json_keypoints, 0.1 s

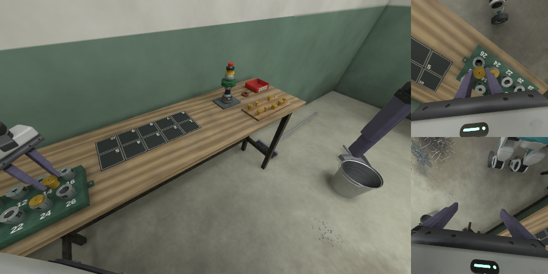R 400 -300 325, 0 0 -100, 0 100 0, 128. L 290 541 128, 0 0 -100, -100 2 0, 36. Base. Camera 150 17 546, 70 15 -70, 21 -98 0
{"right": {"points": [400.2, -300.1, 444.7, 400.3, -373.9, 324.6, 400.4, -225.9, 324.8]}, "left": {"points": [290.0, 540.8, 247.7, 261.9, 541.1, 127.7, 317.4, 540.0, 127.6]}, "base": [0.0, 0.0, 0.000]}

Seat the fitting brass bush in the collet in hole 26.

{"right": {"points": [400.3, -300.2, 444.9, 400.4, -374.0, 324.8, 400.5, -226.0, 325.0]}, "left": {"points": [290.0, 535.7, 246.6, 279.7, 535.6, 126.7, 299.7, 535.2, 126.6]}}
